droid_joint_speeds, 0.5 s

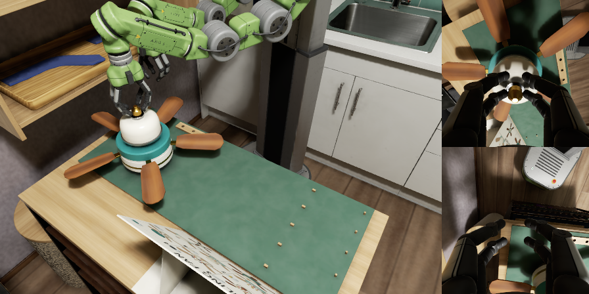R joints -6 -23 80 60 108 162 -3, 463 -156 138, -1 0 -100, -45 89 0, 31, tips 18 -24 146, 18 23 146, -18 23 146, -18 -23 146. L joints -11 46 24 49 105 165 112, 651 90 217, 0 0 -100, -100 6 0, 20, tips 18 18 147, 18 -18 147, -18 -21 147, -18 22 147. Torso joints 752. Base. Camera 888 878 786, -41 -59 -69, -81 59 -3

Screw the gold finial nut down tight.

[0.00, 0.00, 0.00, 0.00, 0.00, 0.00, 0.00, 0.75, 0.000, 0.000, 0.000, 0.000, 0.000, 0.000, 0.000, 0.000, 0.000, 0.000, 0.000, 0.000, 0.03, -0.33, 0.67, -0.42, 0.27, -0.29, -1.96, 1.00, 0.000, -0.004, -0.002, 0.000, 0.001, -0.002, 0.000, 0.012, -0.001, 0.000, -0.013, -0.002, 0.000, 0.000, 0.000, 0.000]
